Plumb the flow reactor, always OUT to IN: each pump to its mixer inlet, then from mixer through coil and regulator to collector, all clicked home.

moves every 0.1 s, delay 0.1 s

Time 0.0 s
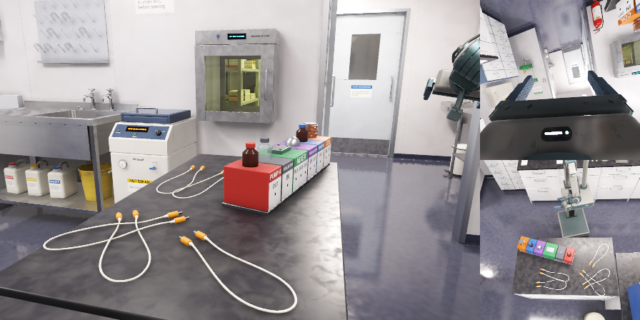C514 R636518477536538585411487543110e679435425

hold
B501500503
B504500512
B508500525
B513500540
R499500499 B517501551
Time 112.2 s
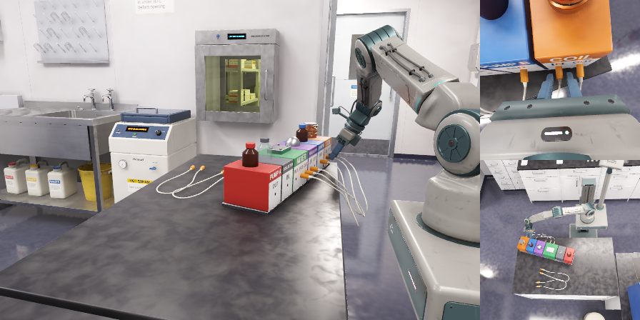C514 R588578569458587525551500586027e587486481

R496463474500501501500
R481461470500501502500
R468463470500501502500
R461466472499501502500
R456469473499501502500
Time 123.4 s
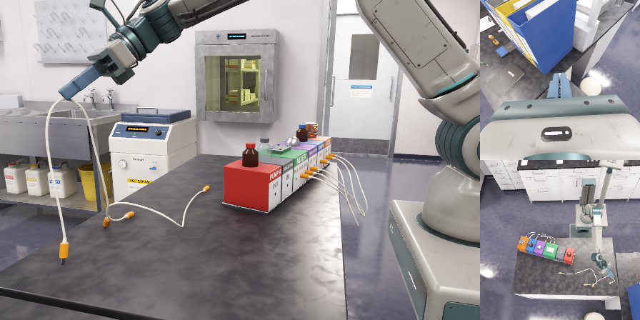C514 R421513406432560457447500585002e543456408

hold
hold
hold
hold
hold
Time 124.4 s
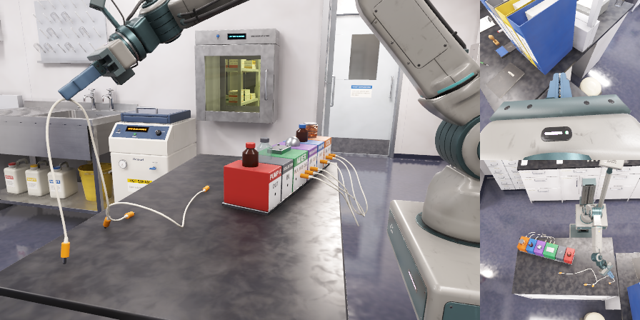C514 R421513406432560457447500585002e543456408

hold
hold
hold
hold
hold
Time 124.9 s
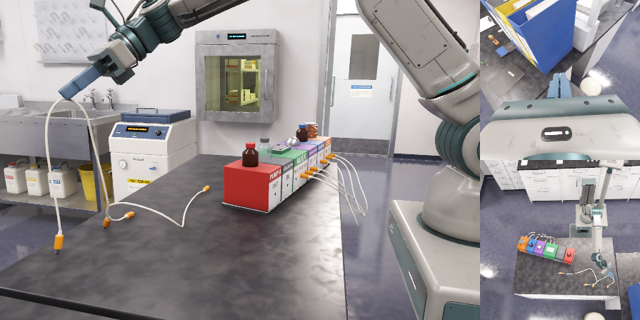C514 R421512406432560457447500585002e543456408

hold
R501494501500499500500
R503488501500498500500
R506478501500496501500
R508472500500495501500e508495505
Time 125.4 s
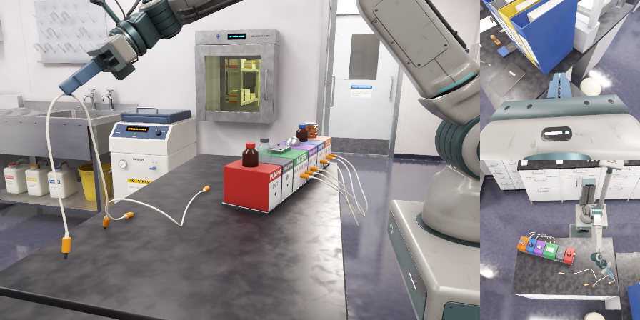C514 R422510406433560456445500584002e543456408

R509465500500494501500
R509462498499494501500
R509461496499494501500
R509462495499494501500
R509464495499495501500
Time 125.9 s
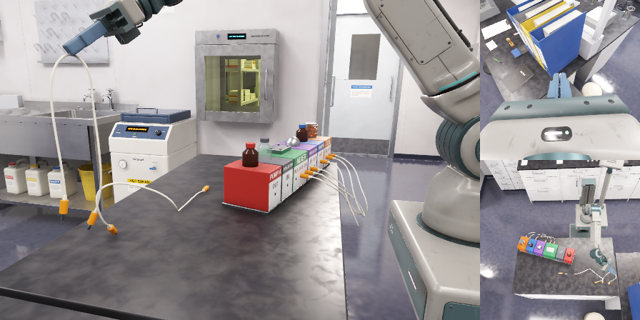C514 R426492405437558449437500578002e547453409

R508467494499496501500
R506475494
R504483496500498500500
R502492498
hold
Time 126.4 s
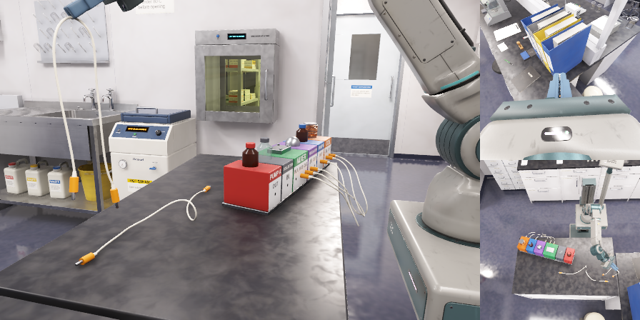C514 R429479403439558445433500574002e549452409

hold
hold
hold
hold
hold
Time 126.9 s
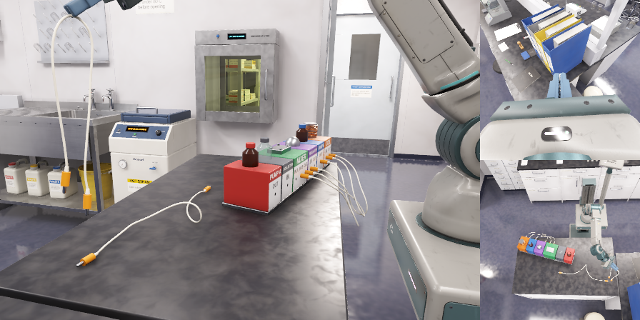C514 R429479403439558445433500574002e548452409

hold
hold
hold
hold
hold
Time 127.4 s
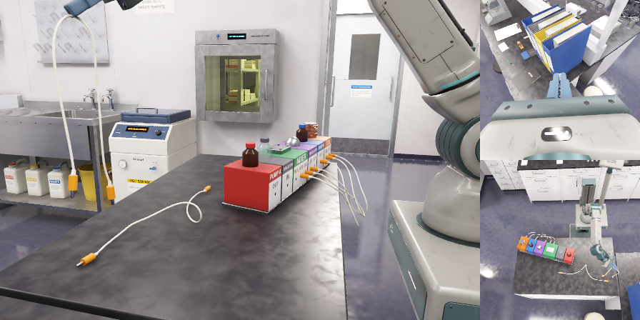C514 R429479403439558445433500574002e548452409

hold
hold
hold
hold
hold
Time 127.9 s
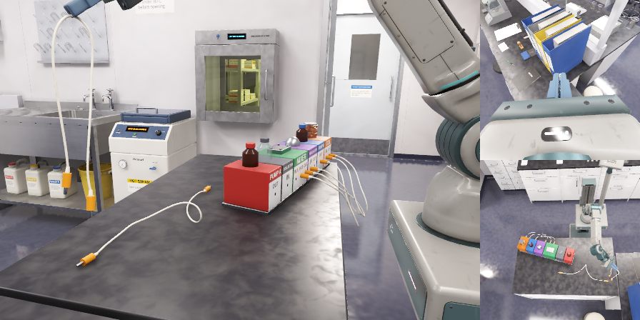C514 R429479403439558445433500574002e548452409

R504503498500499500500
R508508496500498500500
R515514492501497499500
R520519488501495499500
R523525485501494499500
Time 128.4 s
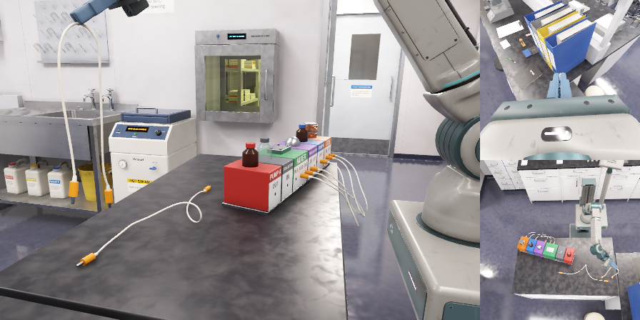C514 R433483401441558444431500572002e551450408

R525528485501494498500
R526530485502493498500
R525530485502493498500
R523530486502493498500
R520530488502493498500
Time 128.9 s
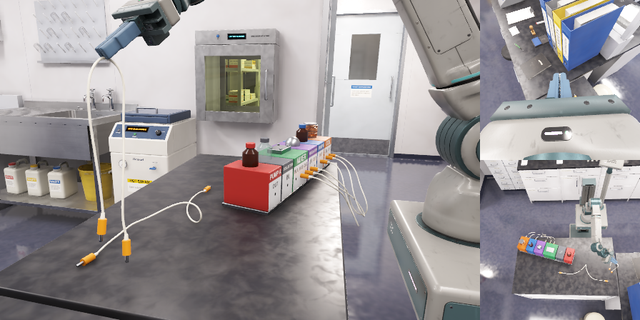C514 R446497393449561439423500564002e558446406

R516531491503493498500
R514531493503493498500
R515530493502494498500
R520527492502494499500
R525524489502493499500
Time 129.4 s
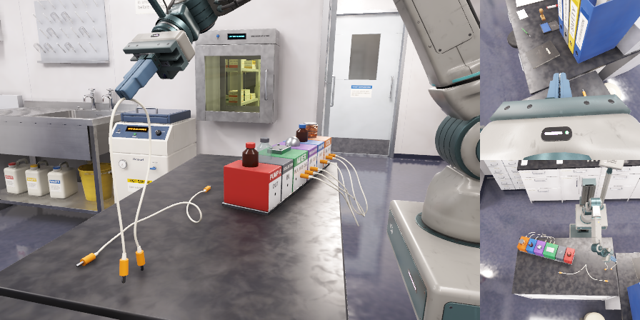C514 R454512388458565436416500555002e559446406

R530522487502493499500
R534522485502493498500
R538521484502493499500
R539520483502492499500
R539520483502492499500
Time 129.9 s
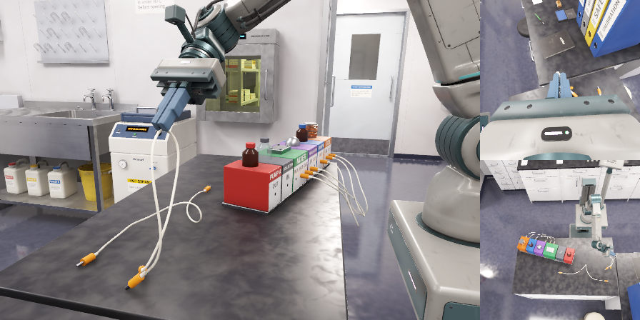C514 R470524381467567434410499544002e564443404

R538521483502493499500
R538523484502493499500
R537525484501493499500
R535527485501492499500
R534529486501492499500
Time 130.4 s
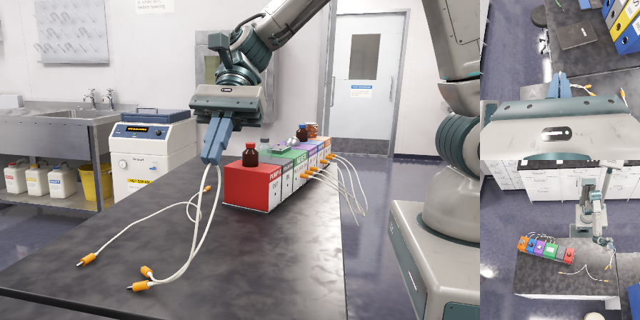C514 R489535373476569432405500533002e571440402

R533531486502493499500
R531533487502493499500
R529535487502493499500
R527537488501493500500e484506504
R525537489502493500500e481508505
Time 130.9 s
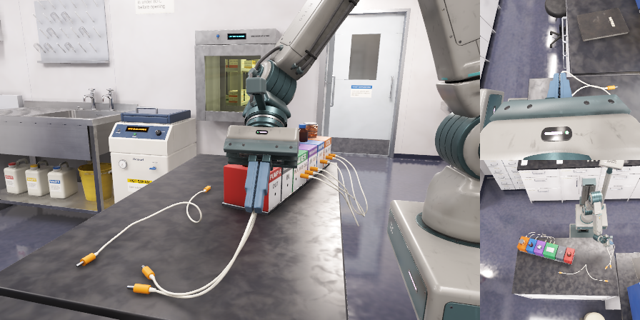C514 R505551366486572432402500520002e569441402

R522535492502494500500
R518531492501495499500
R516529493501496499500
R514527494501496500500
R513527495501497500500
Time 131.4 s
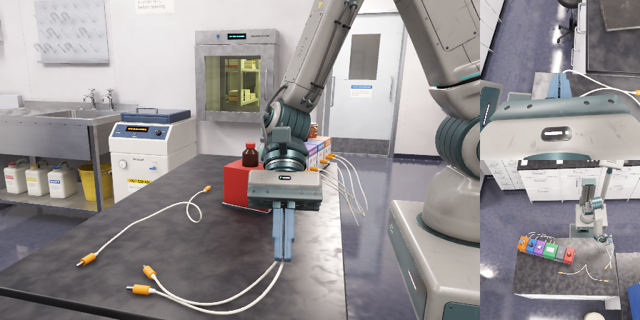C514 R515568361493573432401500511002e559445404

R511527496501497500500
R509527496501497500500
R508526497501497500500
R507522497501498500500
R505517498501499500500
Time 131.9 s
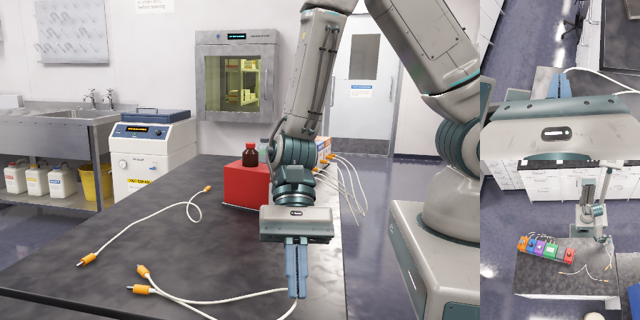C514 R520581359496574433400500506002e547453405

R502509499
hold
hold
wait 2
R500500500500500500520
hold
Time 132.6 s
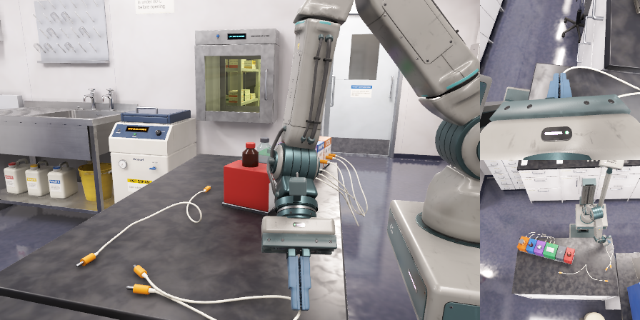C514 R521584359496574433400500505002e543456406

hold
hold
R500498501
R500493501
R498485504500502500500
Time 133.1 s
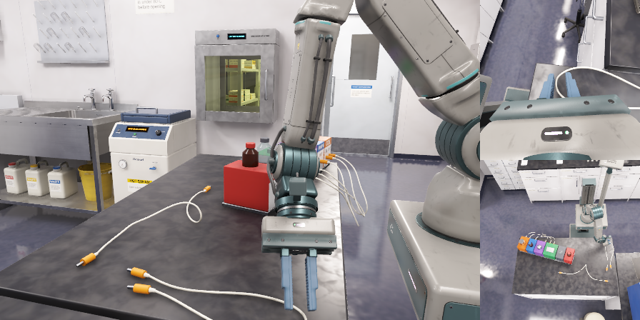C514 R521584359496574433400500505022e543455406

R493477511500506500500
R487472520500512500500
R482474527500516500500
R480480532500519500500
R479486533500520500500
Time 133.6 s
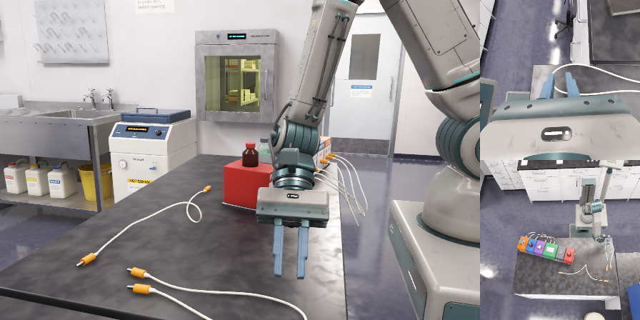C514 R516574366487575435402500519022e555448406

R479489534500521501500
R480491533500521501500
R480493533500521500500
R481494532501521499500
R482494531501521499500
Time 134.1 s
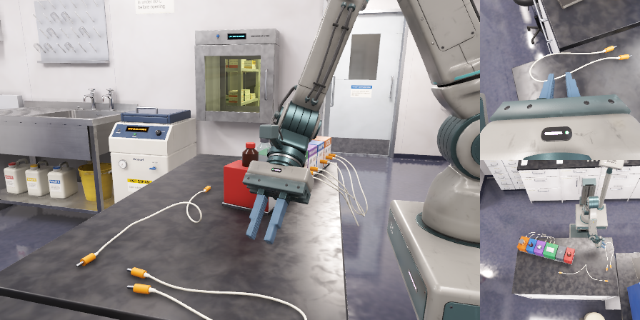C514 R506568383465574443415500553022e562444409

R483494531501521499500
R484496531501521499500
R485497530502520499500
R486496529502520498510
R486496529502520498500
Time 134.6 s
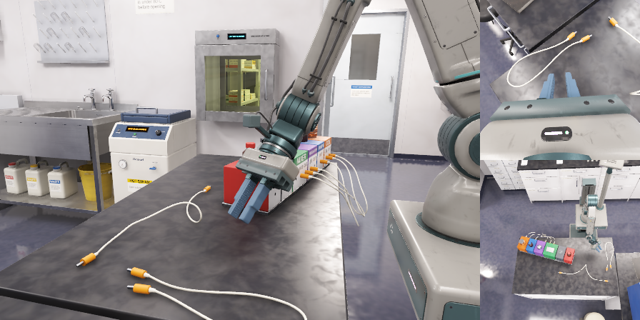C514 R498566398449576461439500579022e566443409

R486497528501521497500
R487498527501521497500
R488497527500521497500
R489498527500520497500
R489498528500520497500
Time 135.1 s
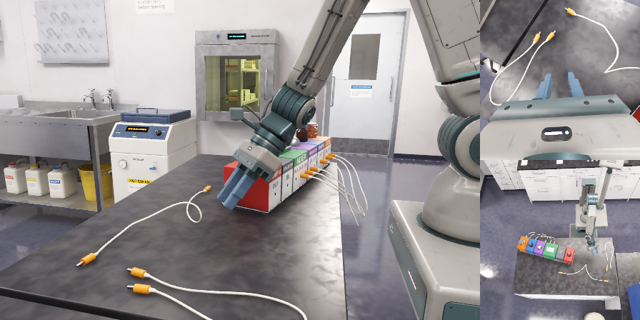C514 R491564412442580482471500596032e567442409

R489499527500520497500
R490498526500521497500
R491498526499521497500
R491499526499521497500
R491499527499520498500
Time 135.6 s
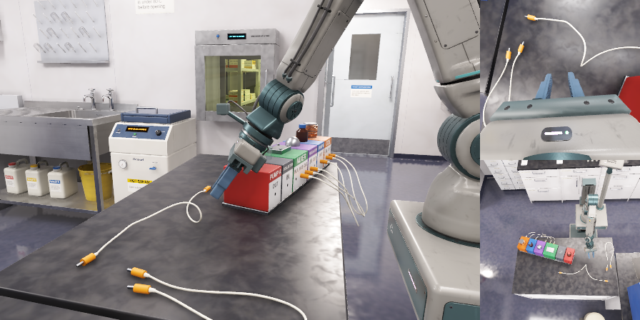C514 R486564425444583502506502600032e566443409

R491499526499520498500
R492499526499520498500
R492500527499521499500
R492499527500521500500
R492500526500521500500
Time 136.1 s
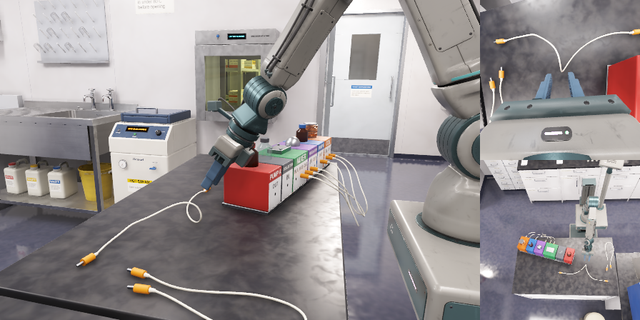C514 R482564439451585519541503591032e561445408

R493499526500520500500
R493500527501520501500
R493500527502521502500
R493501526502521502500
R493501527502520502500
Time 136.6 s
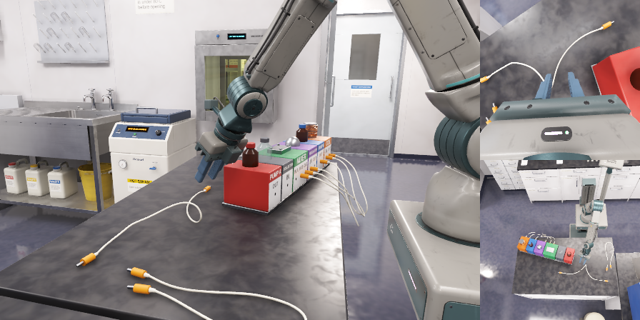C514 R478564452460584536570503571032e552449402

R494501528503520502500e479514492
R494501527504520501500e478516491
R494502527504520501500e477518491
R494502527505520501500e476520492
R495502528505520501500e476521494
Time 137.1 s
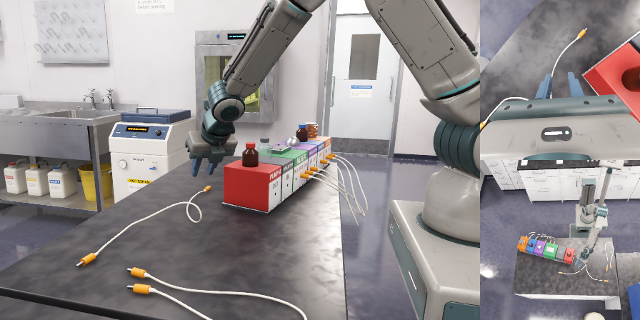C514 R475564466473581552591502542032e542456397

R496502528505520501500e476523496
R496503528505520501500e476525499
R496504528506520500500e476526503
R497504529506520500500
R498505529505520499500
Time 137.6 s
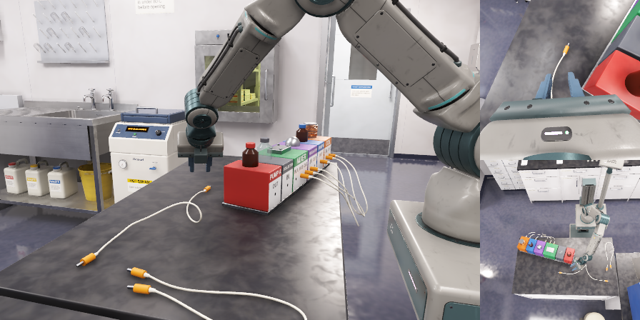C514 R473565480493576565600501509032e530468397

R499506529505520499500
R499507530504520499500
R499509530504520499500
R499511528503519499500
R500515524502516499500
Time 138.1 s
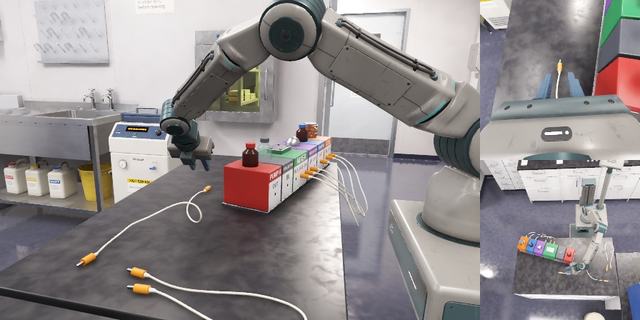C514 R472569495519570569596500473032e519484404

R500516517501511499500
R501516510500506500500
R500510504500503500500
hold
hold
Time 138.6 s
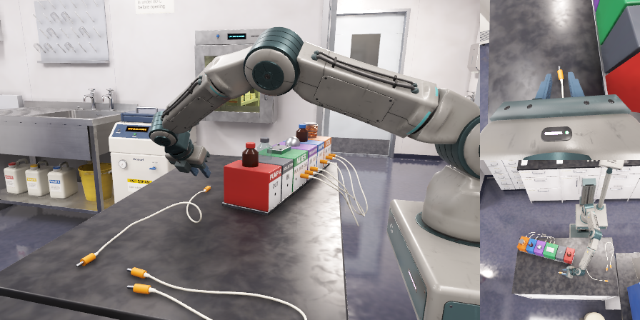C514 R472576502532569565590500456032e514497413

hold
R502504502
R504509505500502500500
R506516509500504501500
R506520512500505501500
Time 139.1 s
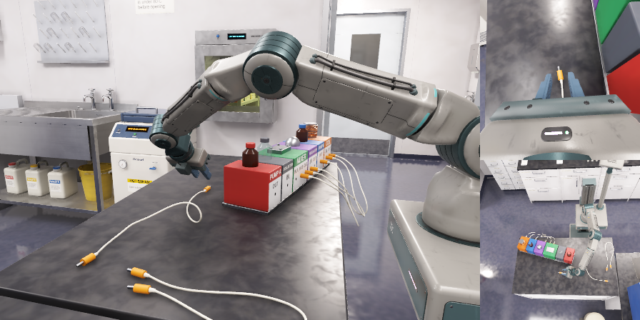C514 R473578504533568565589500455032e514499414

R506520510500504500500
R505517507500503500500
R502514504
R501512503
R501512502
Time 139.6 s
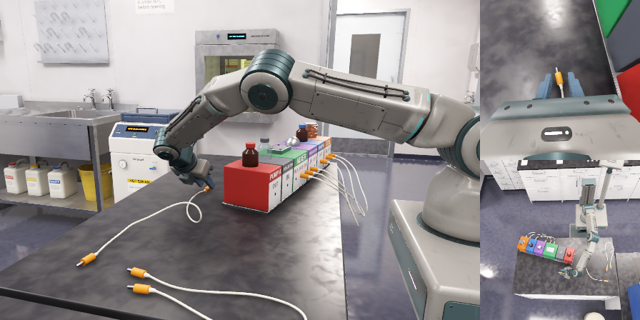C514 R475587508536569563587500450032e512506418

R501510501
R501507501
hold
hold
R500502500
R500501500500500500468
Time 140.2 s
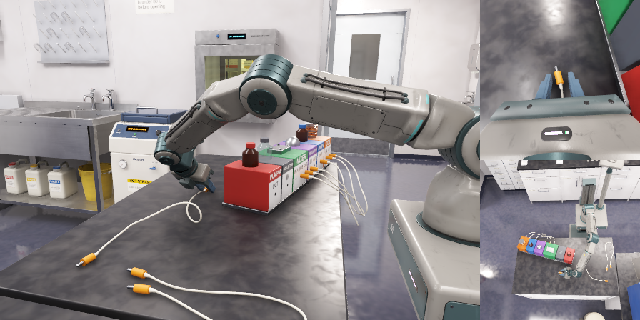C514 R475589508536568563587500450032e512508419

hold
hold
hold
R499500501
R499494501
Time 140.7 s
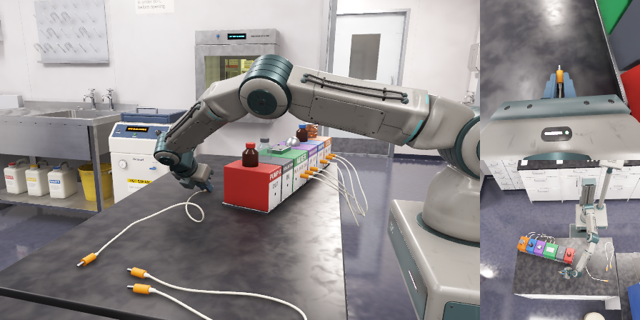C514 R475589508537568563587500450013e512508419

R498487499500498501500
R497475495499494501500
R494469490498490501500
R491470486497486501500
R490477483496483502500
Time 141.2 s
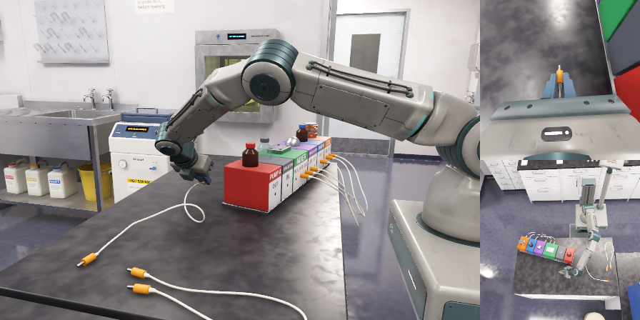C514 R474581506531570565590501457013e513500415

R490482482495481502500
R491485483495481502500
R491488485495481502500
R492490486495482502500
R493491485495481502500
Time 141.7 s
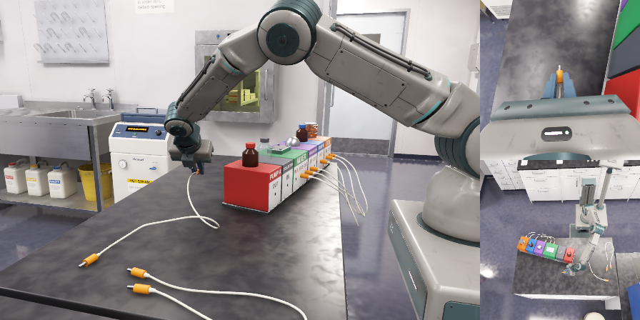C514 R469572498508575565599501487013e520482409

R493492486495481502500
R493493485495481502500
R494493486496481502500
R494494485497481502500
R495494485497481501500
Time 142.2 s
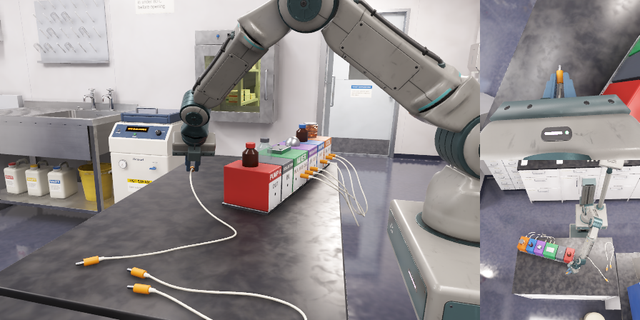C514 R465568490484580558598505520013e529470411

R495495483498480502500
R496494483499480502500
R497495480500481502500
R497495479501481502500
R499496476502481503500
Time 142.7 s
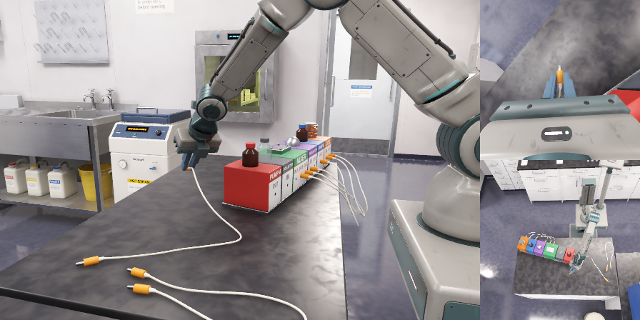C514 R463565482464581547586508551013e538461415

R501495473504481504500
R505497466506482505500
R508498460509484505500
R513499454511485506500
R517499452512486505500
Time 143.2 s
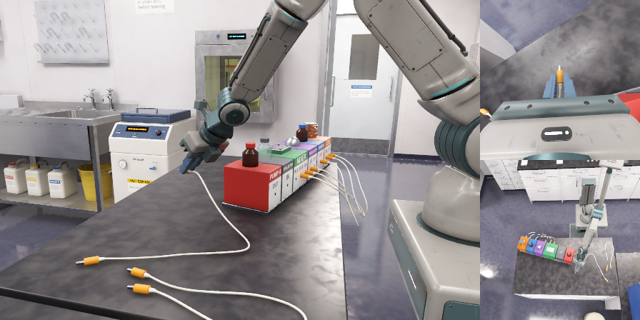C514 R464564467445574539565508576013e541457403

R519499457509486504500
R516500464506487503500
R511501476503489502500
R507502485501492501500
R503501493500496500500
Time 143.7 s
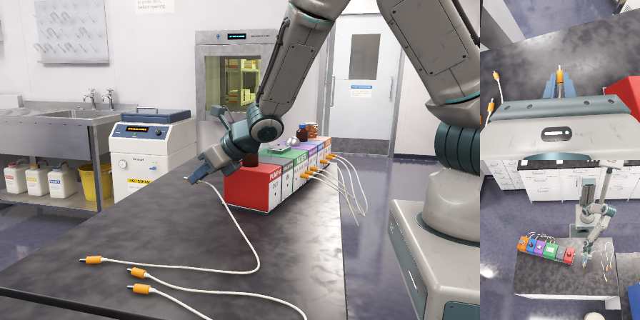C514 R472564447432564534545501589013e543457380

hold
hold
hold
hold
hold
B499500500
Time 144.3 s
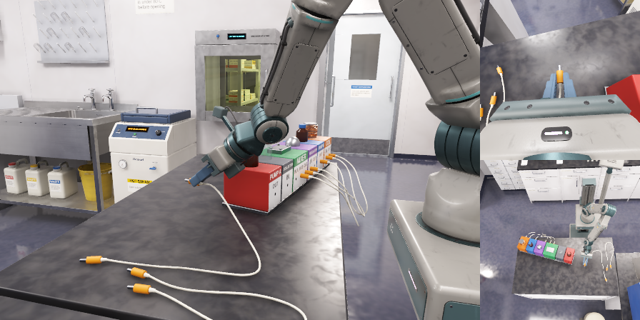C514 R473564445430564532542501591013e543457381

B491500500
B476500500
B459500499
B447500499
B442500499
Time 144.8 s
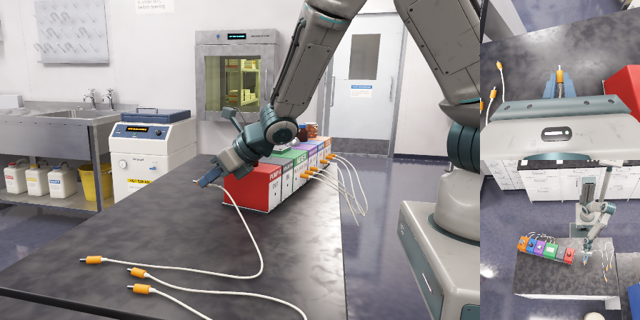C514 R481564443431565532542500591013e551457379

B445500499
B454500499
B468500499
hold
hold
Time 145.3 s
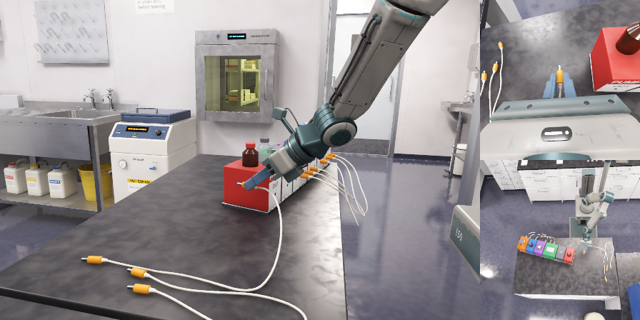C514 R505564437430564532542501591013e575457373

hold
hold
hold
hold
hold
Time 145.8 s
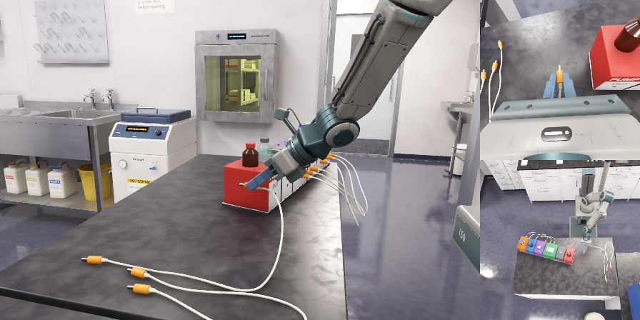C514 R506564437431564532542501591013e575457373

R507500500500500499500
R515500501499501498500
R527501503498502495500
R536502506496503491500
R543503513494503487500
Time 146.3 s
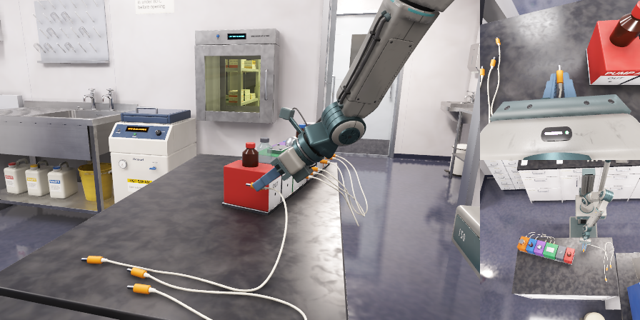C514 R511564438433567532543500590013e578454374

R545504521492502485500
R542506532493500488500e525484551
R536506541495498493500e514493546
R532510544498497499500
R531512544501498504500
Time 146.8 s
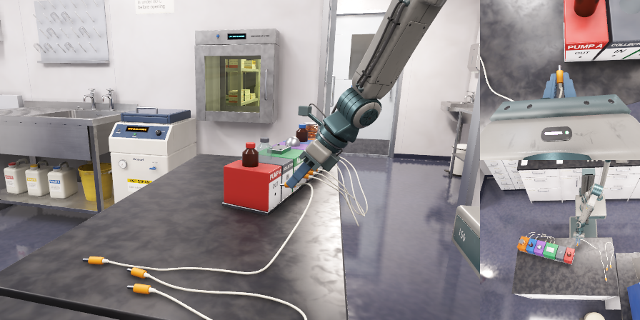C514 R531567450448581525545501589013e590446394

R532516542504500509500
R530517541507503511500
R525519539507505510500
R517520534506506507500
R506518524504504504500e474527518
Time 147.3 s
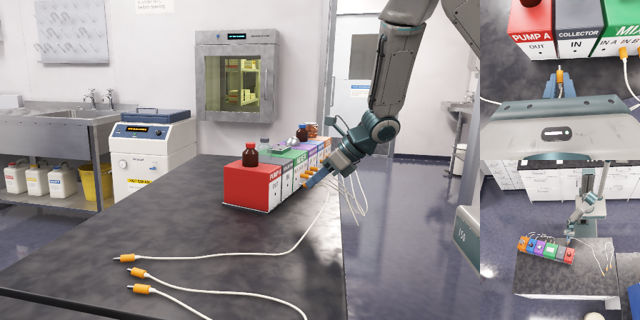C514 R546574470438572531546501589013e578455408

R498514513502502502500e481520509
R496507505
hold
R500500500
hold
